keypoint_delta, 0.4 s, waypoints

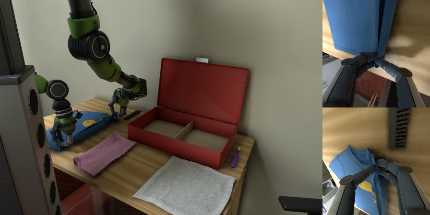R -232 494 1068, -36 91 21, 79 42 -46, 0, tips 0 -7 142, 12 9 145, -12 9 145. L -397 493 787, -36 91 21, 79 42 -46, 0, tips 0 5 142, 12 -7 145, -12 -7 144. Base. Camera 527, 1 39 92, 100 -2 0

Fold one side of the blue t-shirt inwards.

R508507496496497502495498502t500517491i500486494m500486494 L508508496496498501496497501t500484491i500513493m500513494 B500500500
